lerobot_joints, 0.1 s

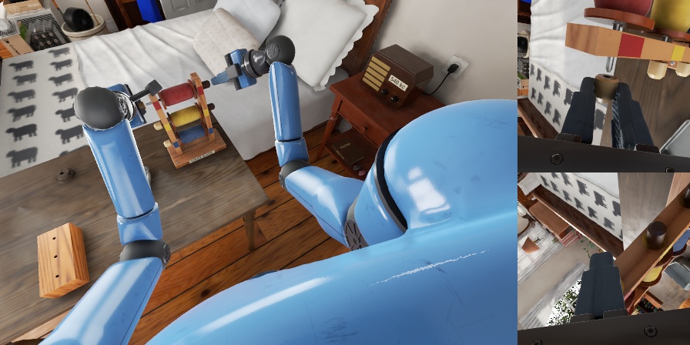R joints 17 36 103 47 -96 -99, 679 -229 246, 63 57 -53, -64 0 -77, 0. L joints -21 37 109 -5 -95 102, 674 13 251, 75 -18 -63, -64 1 -77, 21. Torso joints 552. Base. Camera 91 -35 668, 47 -27 -84, -50 -86 0
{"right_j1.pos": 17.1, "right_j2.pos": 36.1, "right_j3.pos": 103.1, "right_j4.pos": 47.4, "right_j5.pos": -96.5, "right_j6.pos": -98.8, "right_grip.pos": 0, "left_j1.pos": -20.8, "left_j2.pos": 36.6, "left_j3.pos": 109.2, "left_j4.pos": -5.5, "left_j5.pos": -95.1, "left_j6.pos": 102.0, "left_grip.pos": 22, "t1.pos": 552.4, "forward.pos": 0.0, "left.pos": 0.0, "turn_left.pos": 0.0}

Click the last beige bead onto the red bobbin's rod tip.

{"right_j1.pos": 16.4, "right_j2.pos": 35.9, "right_j3.pos": 103.4, "right_j4.pos": 47.0, "right_j5.pos": -96.3, "right_j6.pos": -98.4, "right_grip.pos": 0, "left_j1.pos": -21.5, "left_j2.pos": 36.8, "left_j3.pos": 108.9, "left_j4.pos": -6.0, "left_j5.pos": -95.0, "left_j6.pos": 102.4, "left_grip.pos": 0, "t1.pos": 552.4, "forward.pos": 0.0, "left.pos": -0.1, "turn_left.pos": 0.0}
